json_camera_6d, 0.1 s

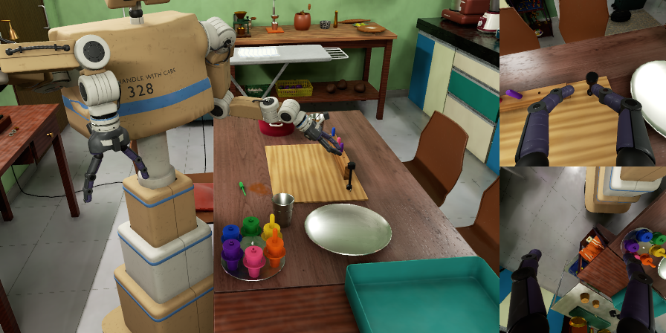R -311 43 1028, 2 88 48, 74 -34 59, 126, tips 0 -74 146, 0 74 147. L 326 -62 1614, 79 58 20, -13 48 -87, 26, tips 0 22 146, 0 -21 146. Base. Camera 882, -2 -88 -48
{"right": {"position": [-0.311, 0.043, 1.028], "rotation": [-0.675, -0.341, 0.654, 0.737, -0.336, 0.586], "gripper": 0.126, "thumb": [0.000, -0.074, 0.146], "index": [0.000, 0.074, 0.147]}, "left": {"position": [0.326, -0.062, 1.614], "rotation": [0.599, -0.658, -0.456, -0.135, 0.478, -0.868], "gripper": 0.026, "thumb": [0.000, 0.022, 0.146], "index": [0.000, -0.021, 0.146]}, "base": [0.000, 0.000, 0.000]}

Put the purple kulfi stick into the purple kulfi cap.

{"right": {"position": [-0.311, 0.043, 1.028], "rotation": [-0.675, -0.341, 0.654, 0.737, -0.337, 0.585], "gripper": 0.126, "thumb": [0.000, -0.074, 0.146], "index": [0.000, 0.074, 0.147]}, "left": {"position": [0.344, -0.085, 1.664], "rotation": [0.606, -0.703, -0.373, 0.015, 0.479, -0.878], "gripper": 0.026, "thumb": [0.000, 0.022, 0.146], "index": [0.000, -0.021, 0.146]}, "base": [0.000, 0.000, 0.000]}
